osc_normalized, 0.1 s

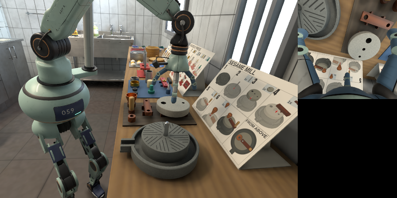R 481 244 162, -1 -1 -100, -56 83 -1, 142, tips 0 -99 135, 86 49 135, -86 49 135. Base. Camera 807 -280 421, -59 68 -44, 74 67 5

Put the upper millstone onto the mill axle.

[-0.080, 0.138, -0.026, 0.001, 0.000, 0.024, -1.00, 0.000, 0.000, 0.000, 0.000, 0.000, 0.000, 0.000, 0.000, 0.000, 0.000, 0.000, 0.000]
